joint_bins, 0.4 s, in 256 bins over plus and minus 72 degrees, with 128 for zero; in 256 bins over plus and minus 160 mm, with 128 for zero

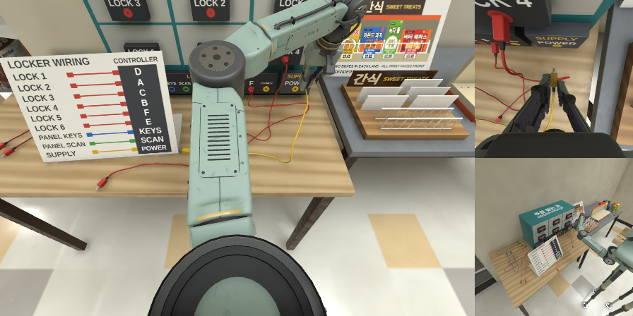R joints -11 102 89 68 -87 -92 -59, 858 -228 139, 23 9 -97, 5 -100 -8, 12. Torso joints 605. Base. Head 0 53. Camera 230 0 566, 60 0 -80, 0 -100 0

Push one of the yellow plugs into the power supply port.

137 119 135 111 135 134 139 0 128 128 128 128 128 128
